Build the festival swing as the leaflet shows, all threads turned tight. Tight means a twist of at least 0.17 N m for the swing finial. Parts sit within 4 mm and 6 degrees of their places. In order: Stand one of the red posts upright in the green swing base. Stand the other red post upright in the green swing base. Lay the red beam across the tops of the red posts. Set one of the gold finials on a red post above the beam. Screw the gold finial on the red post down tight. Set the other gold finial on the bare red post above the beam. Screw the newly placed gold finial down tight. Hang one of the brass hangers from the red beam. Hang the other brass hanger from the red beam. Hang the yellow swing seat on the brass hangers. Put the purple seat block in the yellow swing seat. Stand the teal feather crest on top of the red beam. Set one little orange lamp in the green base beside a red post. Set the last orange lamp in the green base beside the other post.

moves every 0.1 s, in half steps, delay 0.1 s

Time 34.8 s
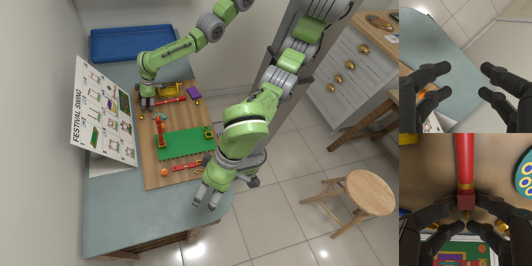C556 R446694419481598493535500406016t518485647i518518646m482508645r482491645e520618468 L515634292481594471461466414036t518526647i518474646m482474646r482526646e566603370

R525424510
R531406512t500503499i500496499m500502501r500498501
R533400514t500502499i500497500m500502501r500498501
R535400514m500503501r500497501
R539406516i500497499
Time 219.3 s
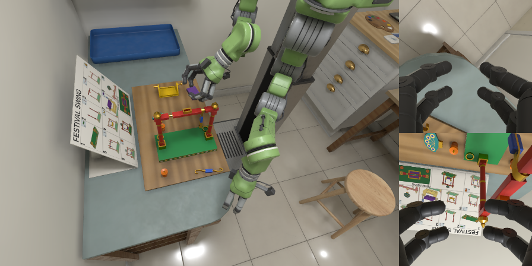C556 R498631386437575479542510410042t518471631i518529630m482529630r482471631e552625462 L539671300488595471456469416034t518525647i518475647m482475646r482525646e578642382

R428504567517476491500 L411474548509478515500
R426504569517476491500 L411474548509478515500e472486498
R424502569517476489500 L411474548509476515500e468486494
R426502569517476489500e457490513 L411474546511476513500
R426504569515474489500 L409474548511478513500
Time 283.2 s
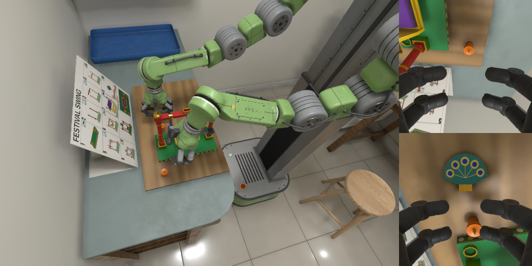C556 R466684398501600500599499510034t518475631i518524630m482525631r482475631e537607427 L490654335466594494529505404042t518529631i518471631m482471631r482529631e587609350

R502554500
R502550502500500502500
R502540502
R504530500e473464488
R504518500e475460488
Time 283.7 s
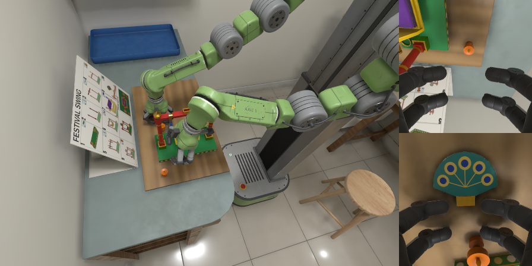C556 R466698398500600500599500510034t518475631i518525630m482525631r482475631e532605425 L490654335466594494529505404042t518529631i518471631m482471631r482529631e587609350

R504508502e486478493
Re496494498
hold
hold
Rt500503500i500498500m500498500r500503500
Rt500505500i500495500m500495500r500505500
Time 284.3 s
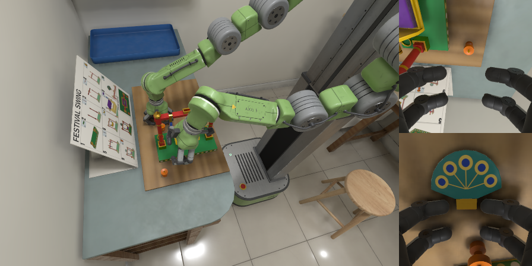C556 R466700398500600500599500510033t518475631i518525630m482525630r482475630e529600423 L490654335466594494529505404042t518529631i518471631m482471631r482529631e587609350

hold
Rt500503500i500496500m500496500r500505500
Rt500502500i500496500m500496500r500505500
Rt500502500i500496500m500496500
Rt500503500i500496500m500496500r500505500
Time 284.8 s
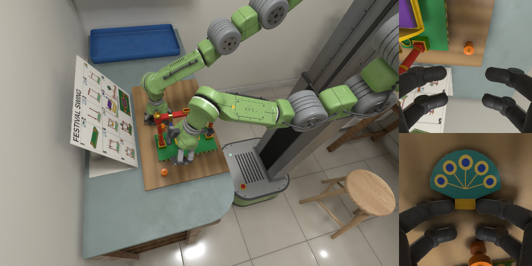C556 R465700398500600500599500510022t518481630i518518630m482519630r482482630e529600423 L490654335466594494529505404042t518529631i518471631m482471631r482529631e587609350

Rt500503500i500496500m500496500r500504500
Rt500498500i500501500m500496500r500504500
Rm500496500r500504500
Rm500496500r500504500
Rm500496501r500504501
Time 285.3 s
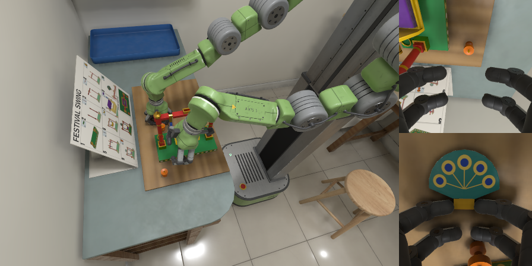C556 R466700398500600500599500510021t518480630i518518630m482513630r482488630e529600423 L490654335466594494529505404042t518529631i518471631m482471631r482529631e587609350

Rm500496501r500504501
Rm500496501r500504501
Rm500495500r500505500
Rt500503500m500498500r500501500
Rt500505499i500497499m500497498r500503498
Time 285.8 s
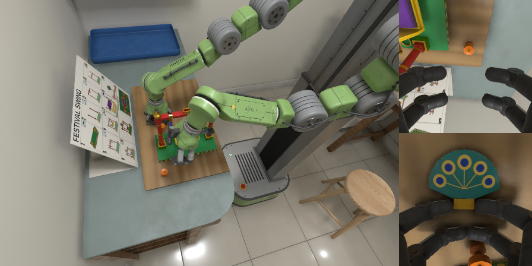C556 R465700398500600500599500510022t518479630i518518630m482507631r482494631e529600423 L490654335466594494529505404042t518529631i518471631m482471631r482529631e587609350

Rt500507498i500493497m500494496r500506496
Rt500506498i500492497m500493496r500507496
Rt500506498i500492497
Rr500507497
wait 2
R506490502e508512503 L503480510502500502500t500494500i500505500m500505500r500495500
R506480502e518524507 L503458520504498504500
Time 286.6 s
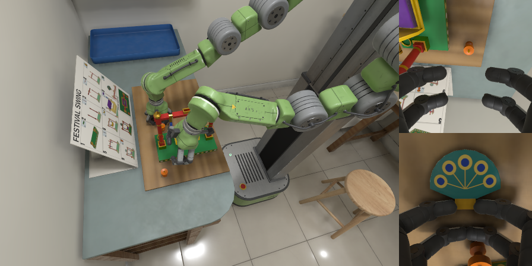C556 R466700398500600500599500510017t518484630i518517630m482507630r482495630e529600423 L490654335466594494529505404042t518529631i518471631m482471631r482529631e587609350

R504466502e520524507 L502436528504496506500i500505500m500505500r500495500
R504456502 L504424534506496508500t500498500i500505500m500505500r500496500
R504440502 L504414538508496507500r500497500
R504428500498506498500 L503412540510496505500t500498500i500502500m500502500
R506422494492522495500e500496502 L501412540508496507500t500500499i500503499m500503499r500497499e486474507
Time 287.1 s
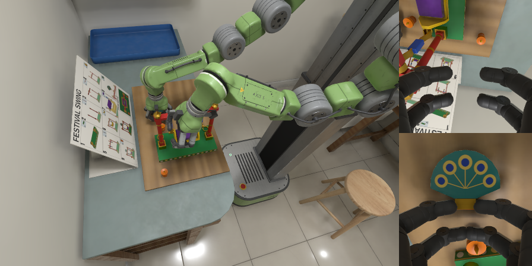C556 R466690398500600500599500510017t518484630i518517630m482507630r482495630e536607426 L490637343461592498531511406028t518523631i518478630m482478631r482522630e588604351

R505424486483540491500 L501412540508494507500t500497498i500507497m500507497r500493497
R507434482479554485500 L501412540510494507500t500500499i500501500m500501500r500499500
R509444479477562479500e488486505 L503412540510496505500t500499501i500498501m500498501r500502501e480472507
R511450477476564475500e488492507 L505412540508496505500i500496502e472478508
R511450477478562473500e488492507 L503412540508496507500t500500501e473474510
